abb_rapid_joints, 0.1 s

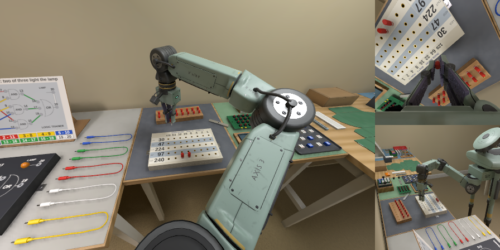R joints 55 114 -76 99 -64 99 -88, 700 -3 121, 1 -1 -100, 69 73 0, 10. Torso joints 521. Base. Head -8 40. Camera 240 -12 461, 76 -11 -64, -14 -99 0
MoveAbsJ [55.1,114.3,-76.0,98.7,-64.4,98.7,-88.0], vmax, fine, tool0;
g_MoveTo 9.7;
Set_torso [521.0];
Set_base [0.0,0.0,0.0];
Set_head [-8.1,39.7];

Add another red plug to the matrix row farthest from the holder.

MoveAbsJ [62.1,114.2,-71.3,109.2,-60.8,98.1,-82.5], vmax, fine, tool0;
g_MoveTo 0.4;
